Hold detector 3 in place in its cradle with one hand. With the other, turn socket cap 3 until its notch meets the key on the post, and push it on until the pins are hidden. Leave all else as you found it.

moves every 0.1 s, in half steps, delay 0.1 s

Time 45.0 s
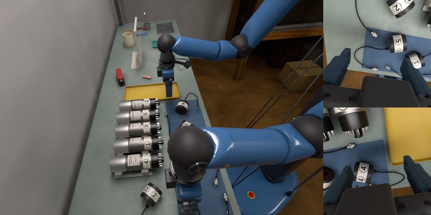C547 R500639409500600500492500600094e578594420 L508625287500600500493500600094e582591306

hold
L504496511501504504500
L510494529505510513500
L520488558510518527500
R502498500 L531482589516526540500
R502498490499498506500 L537480611522530548500
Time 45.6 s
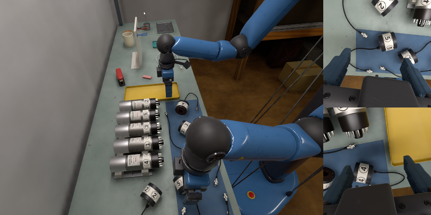C547 R500639409500600500492500600094e578594420 L512622299481598508507493599094e594598310

R504502474499496512500 L539484617528530549500
R504508448497492524500 L540504615531528546500
R502514416496486538500 L538532607532526540500
R501518396494482546500 L535556600533524536500
R501518385491482551500 L534570598533520534500
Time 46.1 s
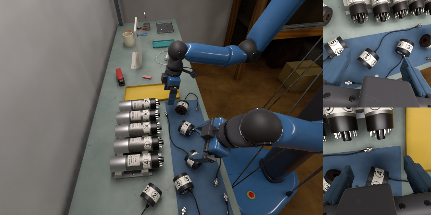C547 R500642395478597497484500599094e587598418 L522625326453580539535477591094e620605317

R502516388487482550500 L532576593532516530500
R504516392485482548500 L531576589533516526500
R501512412487484540500 L527564572528512521500
R501510441490488526500 L520546549519508515500
R499506467495494515500 L510526527510504508500
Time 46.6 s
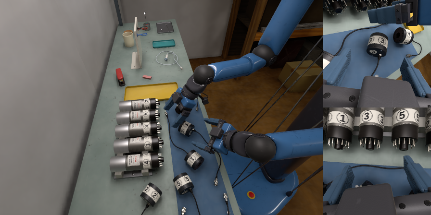C547 R501646368442580481469500595094e604603417 L530643349445553564554464576094e641606320

R499502487
L500504502502500500500
hold
hold
hold
R500498500 L500498500
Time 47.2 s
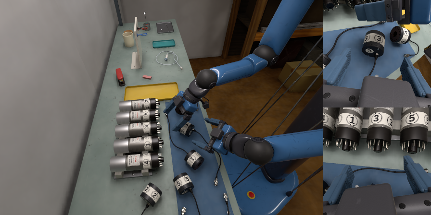C547 R500646365439577479467500594094e606604417 L531646351444549567556463574094e642605320

Re500506500 Le500506500
Re500516500 L502498500e502516500
Re500526500 L502498500e504526501
Re498530500 Le502530500
Re498530500 Le500532500
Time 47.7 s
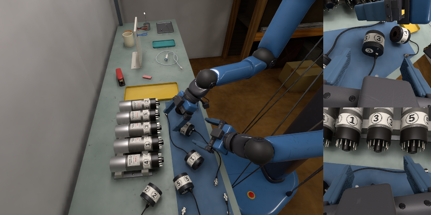C547 R501646365439577479467500594094e606607417 L531645351444549567556463574094e643609320

R500500500e498528500 L500500500e500528500
Re498520500 Le500522500
hold
hold
hold
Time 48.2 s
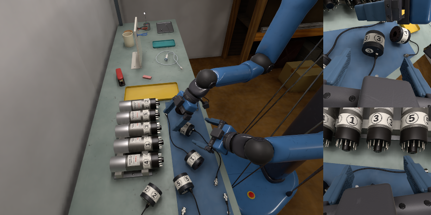C547 R500646365439577479467500594094e605613416 L531645351444549567556463574094e643615320

hold
L490510510498500502474
L479524522
L467538536495502503500
L461548545495502505500
L462546543495500503500
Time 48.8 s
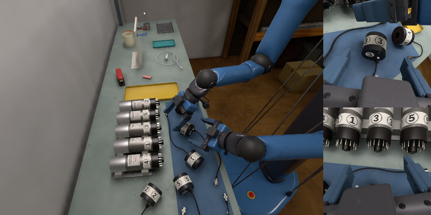C547 R501646365439577479467500595094e605613416 L527650356444550566557465574094e639615319

L470538534
L480524524
L491514512
L497506505
hold
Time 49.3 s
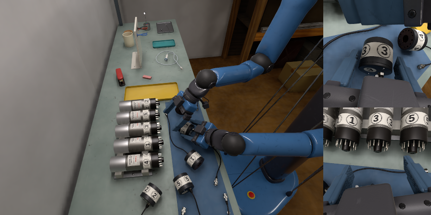C547 R500646365439577479467500594094e605613416 L520659364443550565558467575068e631615319

hold
L500500500500500500480
hold
hold
hold
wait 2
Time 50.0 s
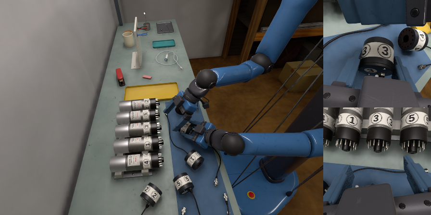C547 R500646365439577479467500594094e605613416 L520660364443550565558467575057e631615319

hold
hold
R484498498499504496470 L498490500495496503500
R464496496498508489500 L494480499490490508500
R440492495496512481500 L488474499479482514500
R421490495496516472500 L484474498469476518500
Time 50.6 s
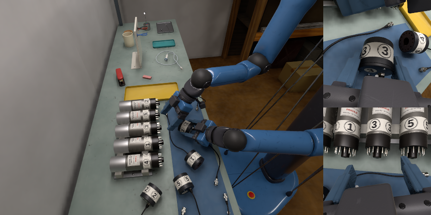C547 R495646364443580481471503596077e600612414 L519657364438552559555474580057e633615319

R423490495495514474500 L482480498467474519500
R435492496495512478500 L484490498469476518500
R446494496494510482500 L488494499470478514500
R448492496493510484500 L488496499470478514500
R454498496495510485500 L486498499466476513500
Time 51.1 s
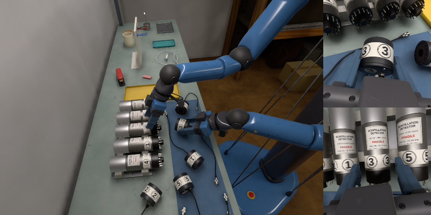C547 R475644363460590482486514598064e572596405 L514654364419553524534511593057e634615318

R460504495496506489500 L484498498463474510500
R464510494496506491500 L482496496461472510500
R473518494498504491500 L480496496455468508500
R481530494499502496500 L476498497447464507500
R489538493 L472496498448464505500
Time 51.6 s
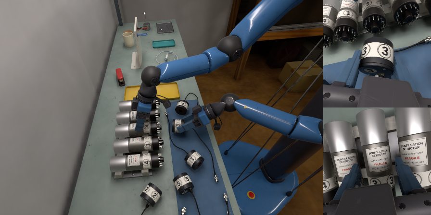C547 R466647362467593481492517598064e560585402 L510654363413548484509546588057e626615323

R495536495 L466498497461472501500
R497528495 L466502497476484499500
R499520496 L474504496490494498500
R501512496500500500484 L484502497
hold
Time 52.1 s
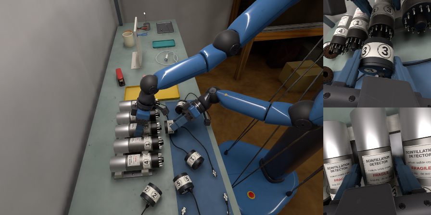C547 R465655360467593481492517598064e556579400 L501654363418539458494567574057e609611338

hold
hold
L500498500
hold
hold
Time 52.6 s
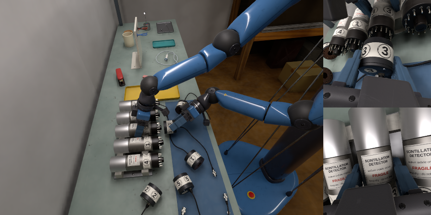C547 R465656360467593481492517598057e555579400 L501654363418539458494567574057e608610338

hold
hold
hold
R498500500 L493500503
L487500503
R498502500 L485500501
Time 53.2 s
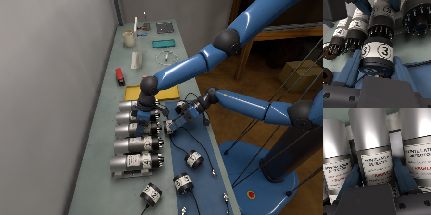C547 R465656360467593481492517598057e555578400 L500654363418539458494567574057e607610339

L488500499
R498504500 L490500500
R500506500 L490500500
L490498500
L490498500
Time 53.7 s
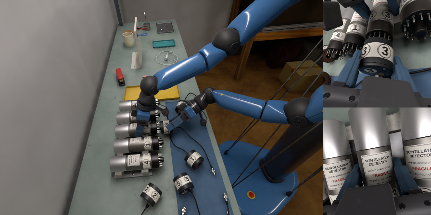C547 R465656360467593481492517598057e555577399 L497654363418539458494567574057e605609340

L492500500
hold
hold
hold
hold
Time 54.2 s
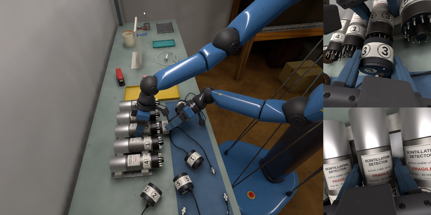C547 R465656360467593481492517598057e554577399 L496654363418539458494567574057e604609340

hold
hold
L490500500
R502508500 L486500499
R504510499 L482498498
L478498499
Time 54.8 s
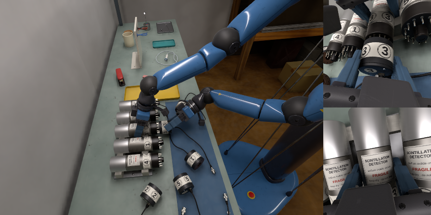C547 R464656360467593481492517598057e554577399 L495654363418539458494567574057e603608341

R508512500 L480500500
R512512501 L478500499
R514512501 L476498499504502501500
R516512502 L474498498
R518512500 L474498498500502502500
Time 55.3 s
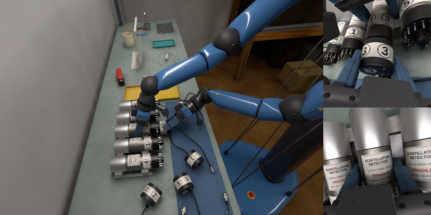C547 R464656360465592481492517598057e555578400 L494655363419540457494566574057e602607342

L474498498495502503500
L478498497498504502500
L480496498502504500500
L480496498504502501500
hold
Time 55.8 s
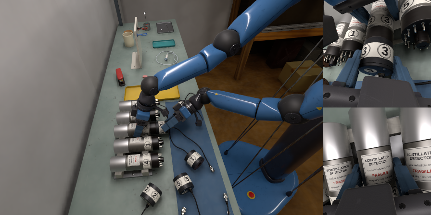C547 R464656360465592481492518598057e555579400 L492655363418539457494568573057e601607342

L482498500
R522512501
hold
hold
R512512501 L488498499
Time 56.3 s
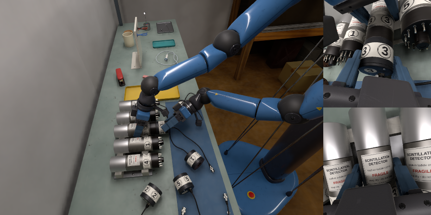C547 R464656360465592481491517598057e556579400 L492655363418539457493567574057e601607342

R504508501 L494498499
R500504500 L500498500
R498500500 L506498501
hold
hold
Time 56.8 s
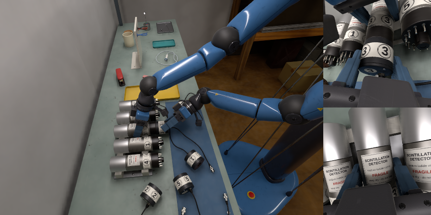C547 R464656360466592481492517598057e554576399 L492654363418540458495567574057e601607341

L508500502
hold
hold
R500500500 L504498501
R500498500500500500510 L500498502500500500511
R502498500500500500507
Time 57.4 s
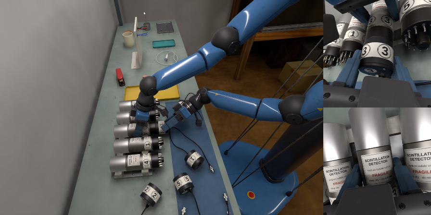C547 R464656360466592481492517598057e554577399 L492654363418540458495567574057e601607341

hold
L502500498
R501498504 L504500499
R503490505 L512498501
R505478507 L524492501
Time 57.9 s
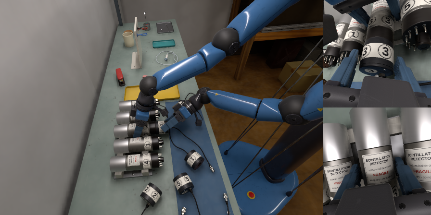C547 R464655360466592481492517598064e555578400 L492654363418540459495567574068e602608341

R512458511 L543480493
R521442515 L553468481
R541442519 L552454458
R560446526 L546446443
R579452532 L535450444
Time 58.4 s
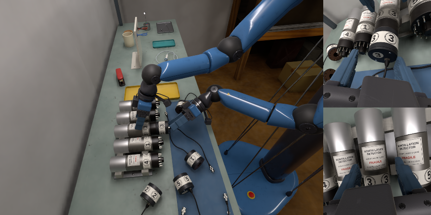C547 R468644364466592481492517598064e563589403 L503648359418540459495566575069e613612334

R590454537 L526464455
R581464532 L514478474
R556476523
R530488511 L499498496
hold
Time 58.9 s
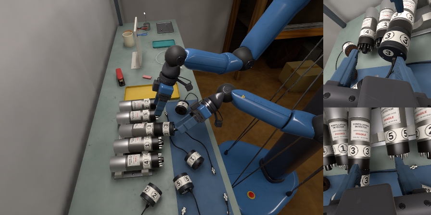C547 R489633372466592481492517598064e580603410 L508639350418540459495566575068e621615327

hold
R500500498
L501498496
hold
hold
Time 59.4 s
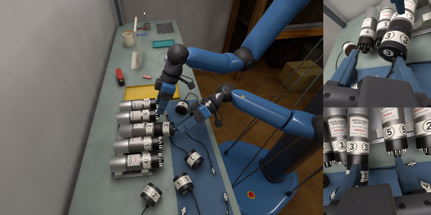C547 R490632372466592481492517598064e581603410 L508639349418540459495566575069e621615326

hold
hold
hold
hold
L498500500
